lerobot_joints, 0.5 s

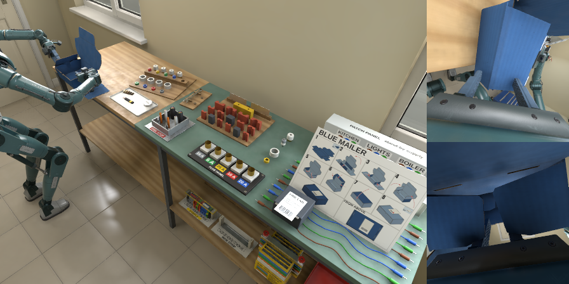R joints 43 41 -57 82 140 -55 89, 494 -70 894, 4 99 -16, -100 4 -2, 33. L joints 64 55 -73 98 121 -58 23, 458 124 910, -3 -79 -61, -4 -61 79, 68. Torso joints 362. Base. Camera -190 -1788 1810, 56 49 -67, 67 -75 1
{"right_j1.pos": 43.4, "right_j2.pos": 41.2, "right_j3.pos": -56.7, "right_j4.pos": 82.3, "right_j5.pos": 139.6, "right_j6.pos": -54.6, "right_j7.pos": 88.9, "right_grip.pos": 30, "left_j1.pos": 63.6, "left_j2.pos": 54.7, "left_j3.pos": -72.8, "left_j4.pos": 97.9, "left_j5.pos": 120.8, "left_j6.pos": -58.2, "left_j7.pos": 23.5, "left_grip.pos": 62, "t1.pos": 362.2, "forward.pos": 0.0, "left.pos": 0.0, "turn_left.pos": 0.0}

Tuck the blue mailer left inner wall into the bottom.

{"right_j1.pos": 42.7, "right_j2.pos": 40.3, "right_j3.pos": -57.4, "right_j4.pos": 80.4, "right_j5.pos": 137.7, "right_j6.pos": -54.3, "right_j7.pos": 87.0, "right_grip.pos": 13, "left_j1.pos": 63.8, "left_j2.pos": 53.1, "left_j3.pos": -73.2, "left_j4.pos": 98.1, "left_j5.pos": 119.6, "left_j6.pos": -57.2, "left_j7.pos": 25.2, "left_grip.pos": 62, "t1.pos": 361.8, "forward.pos": 0.1, "left.pos": -0.1, "turn_left.pos": 0.0}
